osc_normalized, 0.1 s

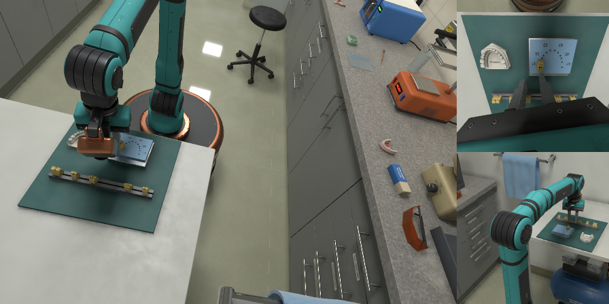R 578 171 86, 0 0 -100, -55 83 0, 26. Camera 879 528 673, -62 -12 -78, -45 87 22

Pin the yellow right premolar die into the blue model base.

[0.052, -0.013, -0.002, 0.000, 0.001, 0.180, 0.54]
